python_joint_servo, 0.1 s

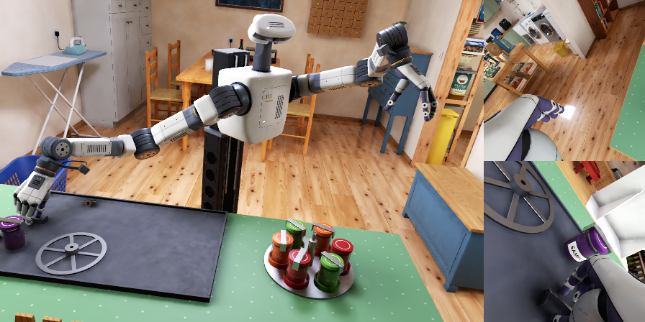R joints -48 31 99 71 55 -66 -40, -107 -834 23, -21 -16 -97, 60 -80 0, 16, tips 14 25 125, 15 67 125, 6 44 74, -10 40 66, -22 39 60. L joints 110 6 -71 65 68 -98 55, 629 -18 414, 0 0 -100, -100 0 0, 96, tips 15 12 123, 21 -106 124, 4 -106 125, -13 -107 122, -28 -104 102. Torso joints 616. Base. Camera 920 -1146 684, -57 71 -42, 75 65 9
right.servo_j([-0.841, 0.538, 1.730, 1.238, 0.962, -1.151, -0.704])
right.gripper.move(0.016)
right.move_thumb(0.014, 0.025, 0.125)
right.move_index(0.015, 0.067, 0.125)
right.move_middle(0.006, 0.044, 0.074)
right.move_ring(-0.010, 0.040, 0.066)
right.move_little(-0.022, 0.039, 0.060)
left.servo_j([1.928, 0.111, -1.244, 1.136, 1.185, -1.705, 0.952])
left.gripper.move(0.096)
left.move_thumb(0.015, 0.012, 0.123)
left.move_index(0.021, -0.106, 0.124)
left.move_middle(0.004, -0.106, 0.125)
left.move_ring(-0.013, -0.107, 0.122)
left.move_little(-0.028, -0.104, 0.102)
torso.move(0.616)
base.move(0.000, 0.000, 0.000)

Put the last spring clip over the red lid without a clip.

right.servo_j([-0.839, 0.540, 1.728, 1.228, 0.963, -1.146, -0.709])
right.gripper.move(0.000)
right.move_thumb(0.015, 0.031, 0.125)
right.move_index(0.015, 0.063, 0.125)
right.move_middle(0.006, 0.044, 0.075)
right.move_little(-0.021, 0.039, 0.060)
left.servo_j([1.930, 0.106, -1.245, 1.131, 1.184, -1.705, 0.952])
